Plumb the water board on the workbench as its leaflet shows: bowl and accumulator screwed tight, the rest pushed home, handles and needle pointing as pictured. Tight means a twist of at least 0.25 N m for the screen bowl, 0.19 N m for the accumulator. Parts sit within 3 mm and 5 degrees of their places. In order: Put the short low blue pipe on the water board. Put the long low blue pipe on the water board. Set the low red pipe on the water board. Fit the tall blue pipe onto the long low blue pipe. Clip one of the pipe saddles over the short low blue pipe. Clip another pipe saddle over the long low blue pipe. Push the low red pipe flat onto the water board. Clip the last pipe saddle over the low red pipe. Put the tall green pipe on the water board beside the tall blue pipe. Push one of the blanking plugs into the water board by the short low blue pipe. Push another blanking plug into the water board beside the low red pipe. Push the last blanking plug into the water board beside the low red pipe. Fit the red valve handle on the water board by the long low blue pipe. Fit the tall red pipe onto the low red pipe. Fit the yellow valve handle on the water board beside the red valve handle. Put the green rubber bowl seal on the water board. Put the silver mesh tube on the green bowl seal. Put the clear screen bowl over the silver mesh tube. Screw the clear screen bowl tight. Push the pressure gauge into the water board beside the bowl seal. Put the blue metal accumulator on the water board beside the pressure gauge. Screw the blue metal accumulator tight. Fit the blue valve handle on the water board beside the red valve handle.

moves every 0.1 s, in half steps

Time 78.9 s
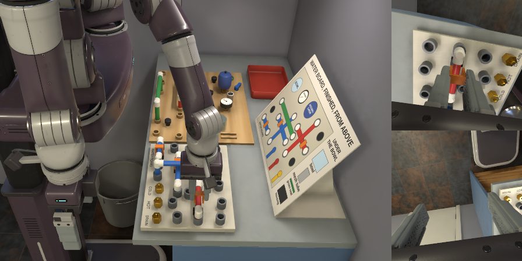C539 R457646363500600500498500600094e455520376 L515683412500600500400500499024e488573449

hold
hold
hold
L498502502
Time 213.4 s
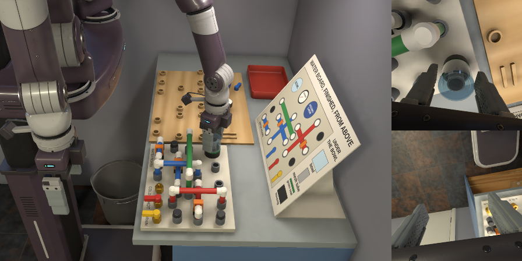C539 R447646381500600500499500600094e446520392 L526691471500600500549500587059e497573489

hold
L500498502500498500500
hold
hold
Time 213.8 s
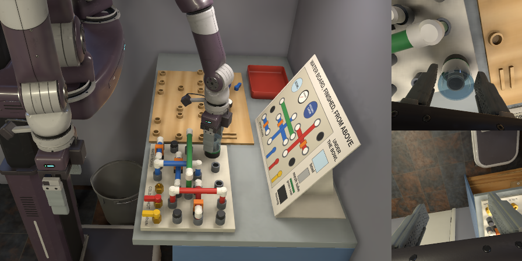C539 R447646381500600500499500600094e446520392 L526691471500600500543499590059e497573489

L498500502498526500460
L498500502498554500460
L498498502500578500460
L498498502500592500490
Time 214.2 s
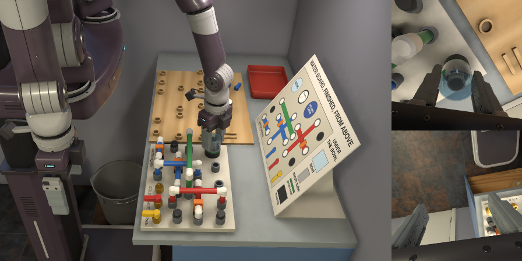C539 R447646381500600500499500600094e446520392 L526691471500600500571500570047e497573489

L498498502500600500490
L498498502500602502490
L498498502500602502500
L496498502500602502500
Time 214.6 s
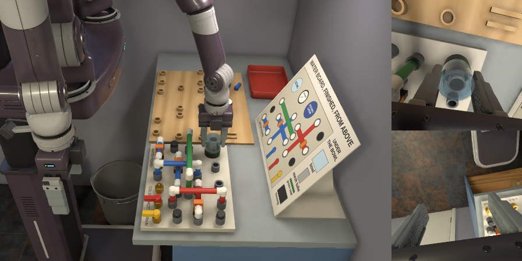C539 R447646381500600500499500600094e446520392 L526691471501600500600499494047e497573489

L496498502500590502500
L496498502500574502500
L496498502500542502500
L496498502500514502500
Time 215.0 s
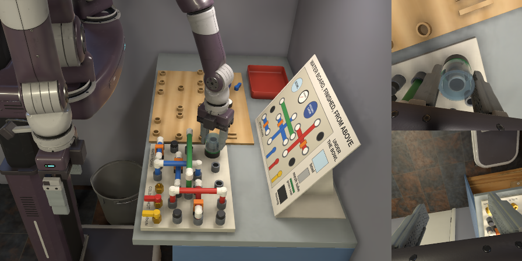C539 R448646381500600500499500600094e446520392 L526691471501600500588499452047e497573489

hold
hold
L496498502500524502500
L496498502500548502500
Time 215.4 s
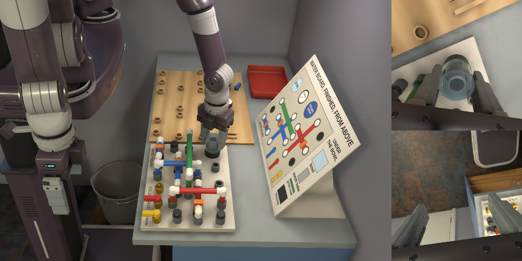C539 R448646381500600500499500600094e446520392 L526691471501600500581499441047e497573489

Re500500498 L496498502500554502500e494506502
L496498502500552502500
L494498502500544502500
L494498502500536502500
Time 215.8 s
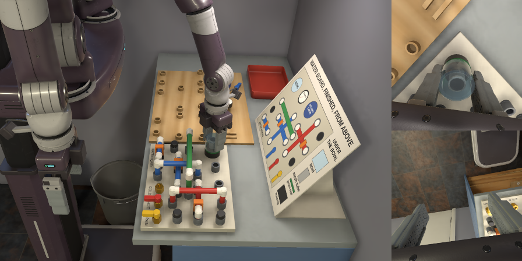C539 R448646381500600500499500600094e446520391 L526691471501600499558499418047e496573489

L494498502500526502500
L494498502500518502500
L494498502500510502500
hold
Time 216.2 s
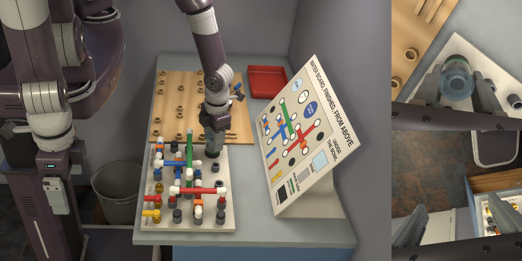C539 R448646381500600500499500600094e446520391 L526691471501600499545499411047e496573489

hold
L494498502502512502500
L494498502502524502500
L494498502500526502500
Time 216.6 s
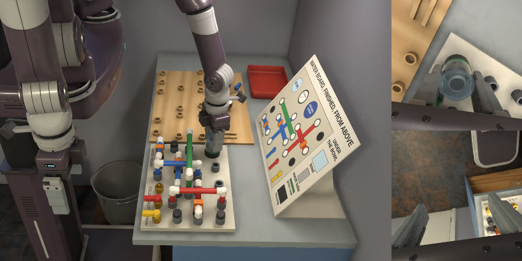C539 R448646381500600500499500600094e446520391 L526691471501600499537499407047e496573489

L494498502502522502500
L494498504502512502500
hold
hold
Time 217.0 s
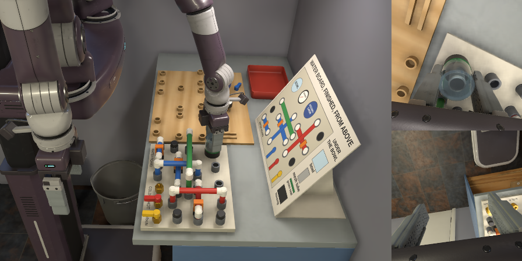C539 R448646381500600500499500600094e446520391 L526691471501600499527499404047e496573489

L494498504502514502500
L494498504502528502500
L494498504502528502500
L494498504502522502500
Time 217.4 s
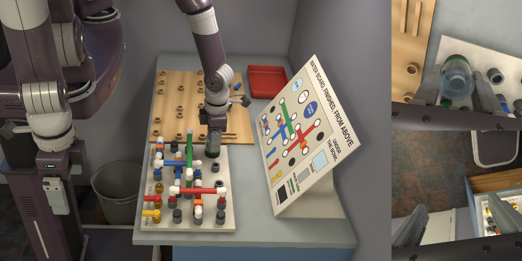C539 R448646381500600500499500600094e446520391 L526691471501600499510499400047e496573489

L494498504502514502500
hold
hold
L494498504502510502500
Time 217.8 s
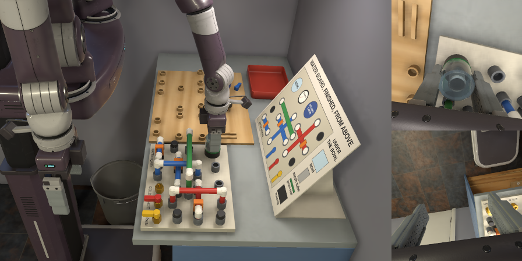C539 R448646381500600500499500600094e446520391 L526691471501600499505499400047e496573489

L494498504502522502500
L494498504502524502500
L494498504502520502500
L494498504502512502500
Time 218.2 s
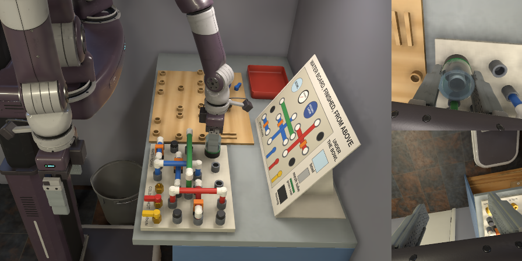C539 R448646381500600500499500600094e446520391 L526691471501600499488499401047e496573489

hold
hold
L498498502500500500500
hold
hold
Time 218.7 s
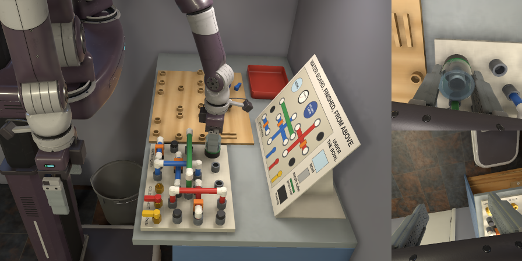C539 R447646381500600500499500600094e446520391 L526691471501600499487499401047e496573489

hold
hold
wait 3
L498498502500496500514
L496498504502476502511
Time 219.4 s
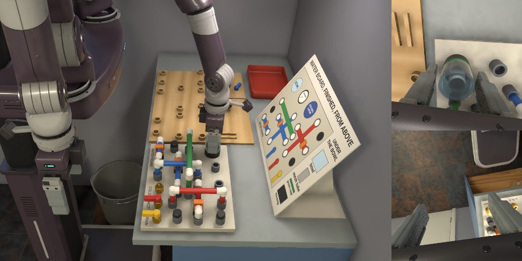C539 R448646381500600500499500600094e446520391 L526691471500600499490499400059e496573489

L496498504502452502500
L496498502500430500500
L498498502500418498500
L498498502500418500500
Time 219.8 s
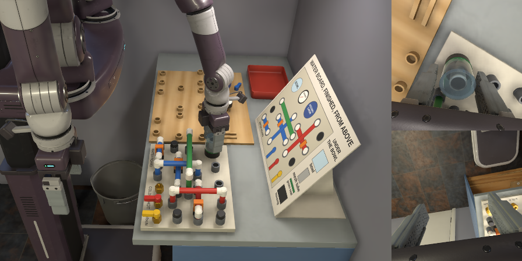C539 R447646381500600500499500600094e446520391 L526691471500600500542500409058e497573489

L498498502500430500500
L498500502500458500500
hold
L500498502500498500500
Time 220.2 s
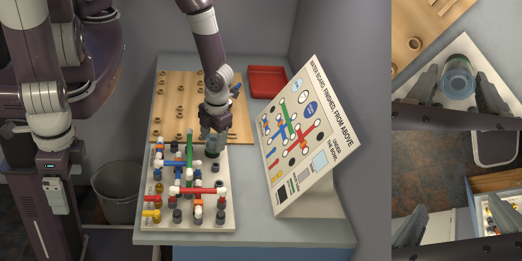C539 R447646381500600500499500600094e446520391 L526691471500600500564500423058e497573489

hold
L498498502500502500460
L498498502500516500460
L498498502500528500460
L498498502500532500490
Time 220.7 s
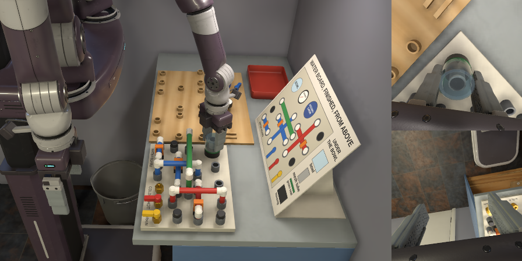C539 R448646381500600500499500600094e446520391 L526691471500600500556500417047e497573489

L498498502500528500490
L498498502500518500490
hold
hold
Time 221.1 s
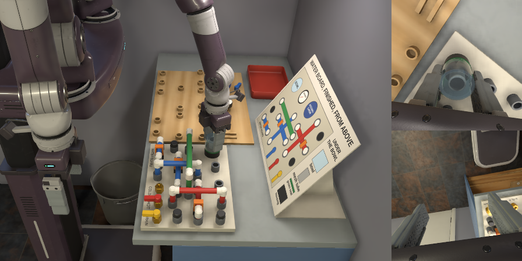C539 R448646381500600500499500600094e446520391 L526691471500600500546500411047e497573489

hold
hold
L498498502500502500517
hold
hold
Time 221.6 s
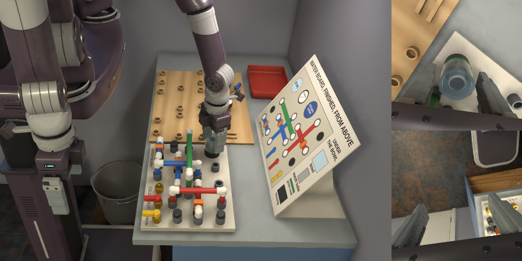C539 R447646381500600500499500600094e446520391 L526691471500600500546500411064e497573489

L498498502500502500500
L498486502
L498464502
L500442510
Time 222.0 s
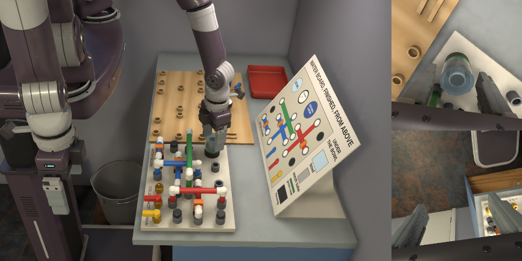C539 R448646381500600500499500600094e446520391 L526689471500600500545500411064e496570489

L504428522500498500500
L509442550500492500500
L519476588500486500500
L525506614502484502500
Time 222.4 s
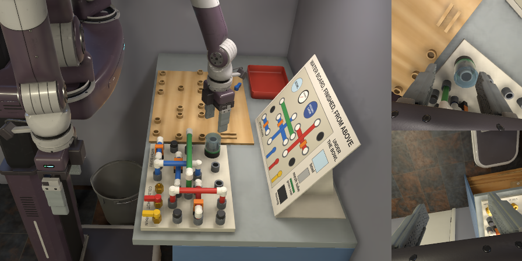C539 R447646381500600500499500600094e446520391 L528677481501600499550499413064e496560497

L529520620502482502500
L527524620502482500500
L527524620500482500500
L525526618500482500500
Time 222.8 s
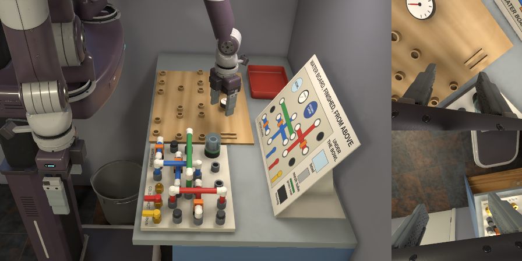C539 R448646381500600500499500600094e446520391 L534682507499600499560500420064e502563513

L525524614502484498500
L523522600502486498500
L517518582502488500500
L511512558502490500500
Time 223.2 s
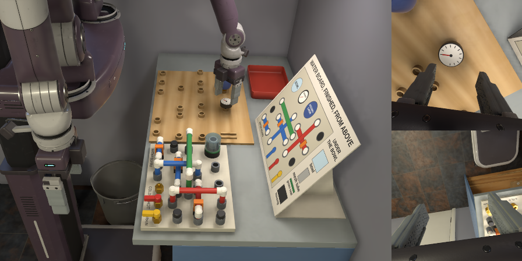C539 R447646382500600500499500600094e446520391 L539686526499600499568499426064e505569527

L508506534
L502502516502498498500
L498500506
hold
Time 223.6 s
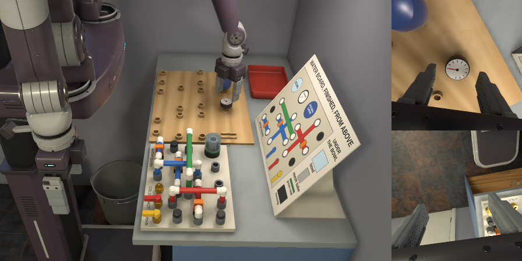C539 R448646382500600500499500600094e446520391 L540687532500600499570500429064e505570530

hold
L498508498
L498518496
L498528498
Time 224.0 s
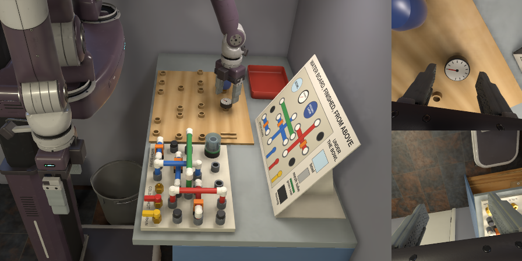C539 R447646381500600500499500600094e446520391 L540689532500600500570500429064e506572529

L498532500
L496528500
L498518500
L498510500
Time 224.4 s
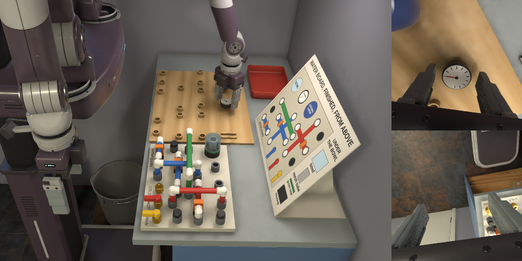C539 R448646382500600500499500600094e446520391 L540695531500600500570500429064e507577529

L498506502
hold
hold
hold
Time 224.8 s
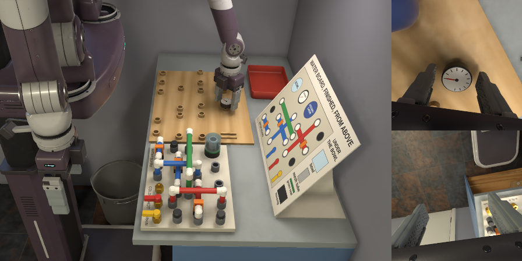C539 R448646381500600500499500600094e446520391 L540696532500600500570500429064e507578529

L498498500500500500460
L498498500500500500460
L498498500500500500460
L498498502500500500490
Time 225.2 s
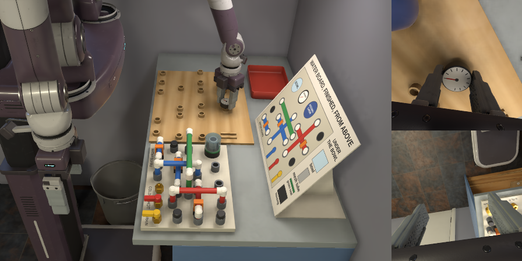C539 R448646381500600500499500600094e446520391 L540696531500600500570500429043e507578529

L498484502500500500490
L498460502500500500490
L496442484
L491434452
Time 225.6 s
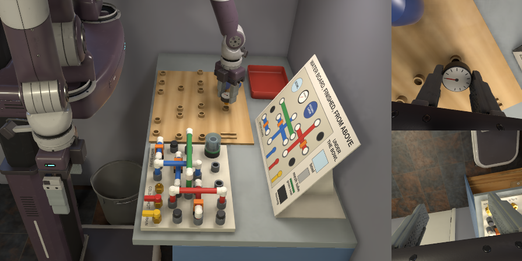C539 R448646382500600500499500600094e446520391 L540688529500600500570500429043e506572528

L485440418
L481452390
L477460374
L477462370498498500500
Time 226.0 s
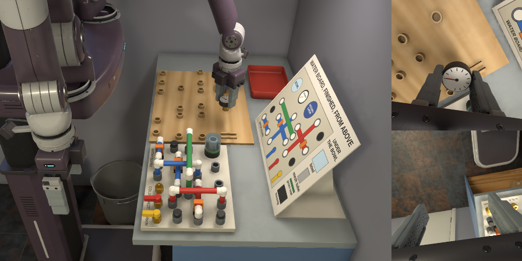C539 R448646381500600500499500600094e446520391 L536678505500600501570500429043e502562514

L477464370498498500500
L475468370
L475476368
L475490368
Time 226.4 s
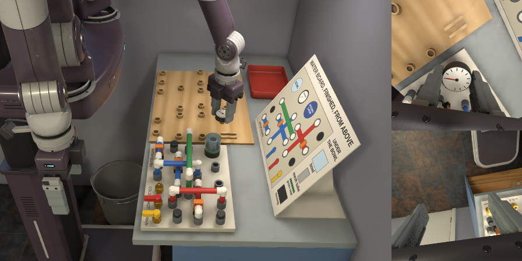C539 R447646381500600500499500600094e446520391 L531672477500600501571500430043e496558497

L479508372498498500500
L479532382
L483550410
L489562450
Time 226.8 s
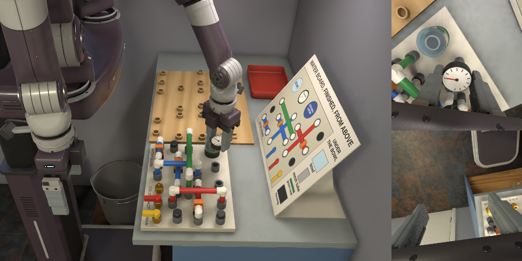C539 R447646381500600500499500600094e446520392 L528680455500600501572501430043e493567482

L494554478
L496536492
L498516498
hold
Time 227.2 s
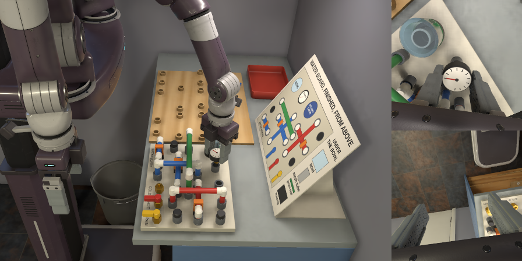C539 R448646381500600500499500600094e446520392 L528687453500600500572500430043e494574479

hold
hold
hold
L498502502
L498506502500498500500
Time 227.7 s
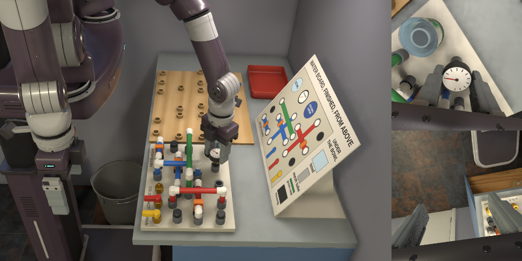C539 R447646381500600500499500600094e446520391 L528687453500600500572500430043e494575479

L498508502
L498510502
L498510502
L498510502
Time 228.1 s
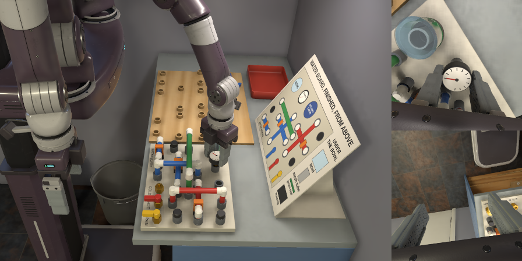C539 R447646381500600500499500600094e446520391 L528689453500600500572500431043e494577479

L498508502
L498510502
L498510502
L498508502
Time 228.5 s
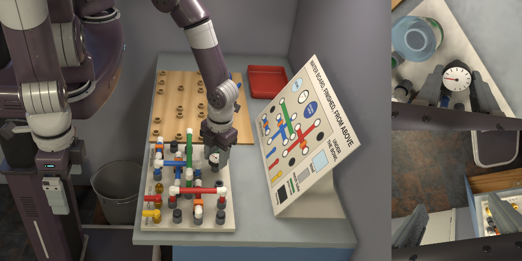C539 R447646381500600500499500600094e446520391 L527691453500600500572500431043e495579479

L498506502
hold
hold
L500498502
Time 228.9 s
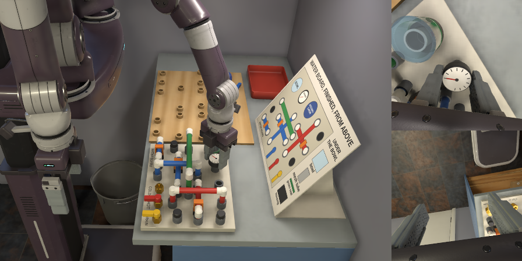C539 R447646381500600500499500600094e446520391 L527692453500600500572500431043e495579479

hold
hold
hold
hold
L500500500500500500529
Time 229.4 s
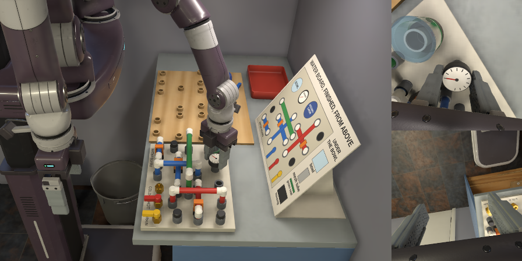C539 R447646381500600500499500600094e446520391 L527692453500600500572500431043e495579479

hold
hold
L498498504
L498486504
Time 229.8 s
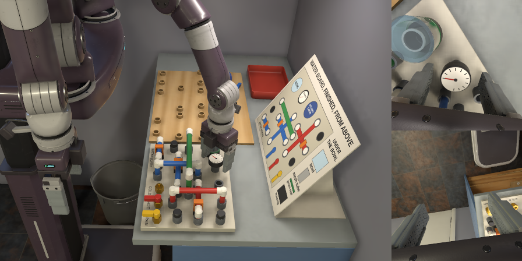C539 R448646381500600500499500600094e446520391 L528692453500600500572500431072e495579479

L498464502
L500446518500494500500
L503440550500480500500
L507450588500464500500
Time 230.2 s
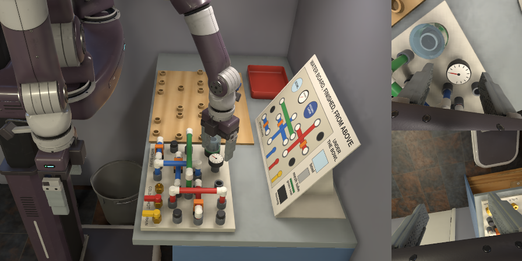C539 R447646381500600500499500600094e446520391 L528682457500600500576500435072e494570482

L513468618500452500500
L514482636502444500500
L514490642502442502500
L514494642502440502500
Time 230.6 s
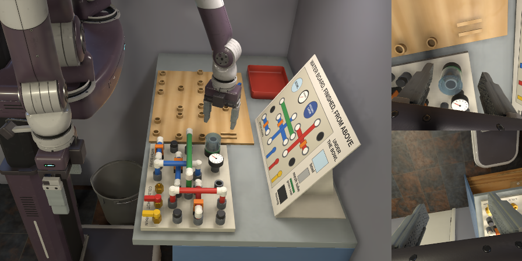C539 R447646382500600500499500600094e446520391 L531678480500600499593499464072e498561498

L514494642502440500500
L514494642502442500500
L514494642502442500500
L514494644502440500500
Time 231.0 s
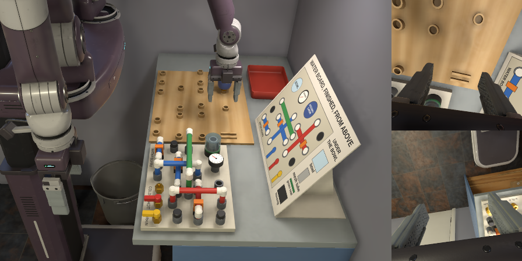C539 R447646381500600500499500600094e446520391 L535676514500600499599500512072e501558518

L516494644504440500500
L516494642504442500500
L514494636502444500500
L513494622502448500500
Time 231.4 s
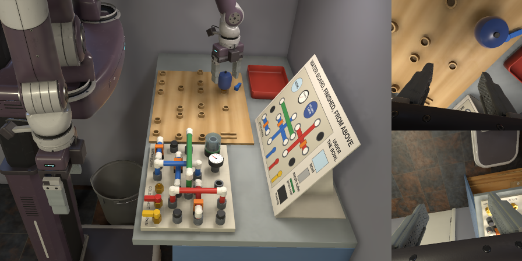C539 R448646382500600500499500600094e446520391 L538675543500600499585501552072e501559536

L509494600502458500500
L507496572504470500500
L504498544504482500500
L500498522502492500500
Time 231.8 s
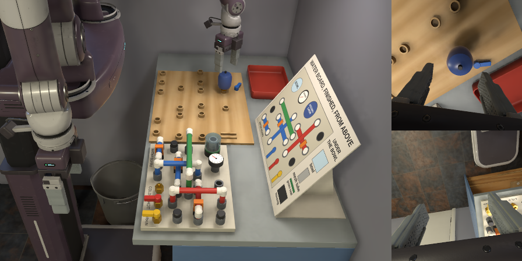C539 R447646382500600500499500600094e446520391 L540674559500600500571500571072e501561546

L500498508
hold
hold
L498508500
